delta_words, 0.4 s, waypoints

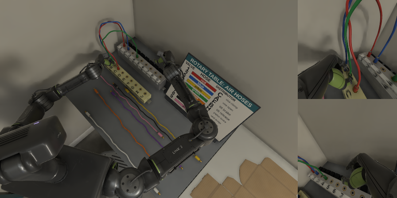R 58 842 635, -58 67 46, 61 -1 79, 13, tips 15 27 124, 15 67 125, 7 44 74, -10 40 66, -22 40 60. L -215 952 685, 55 75 36, 57 -2 -82, 10, tips 15 -29 124, 15 -65 126, 6 -44 69, -10 -41 62, -22 -40 56. Base. Camera 1034, 1 91 42, 100 -1 0

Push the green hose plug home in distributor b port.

R right 0t500500500i500501500m500500500r500500500l500500500 L right 1 away 3 close 8t500496500i501508500m500500505r500501503l501501504 B500500500
